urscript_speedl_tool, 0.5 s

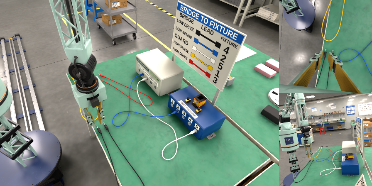R -206 769 572, 0 100 0, 84 0 54, 27. Base. Camera 841, 0 71 71, 100 -1 0

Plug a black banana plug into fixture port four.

speedl(in_tool([-0.032, 0.000, 0.083, -0.01, 0.00, 0.01]), a=5)
rq_move(215)
set_base([0.000, 0.000, 0.000])
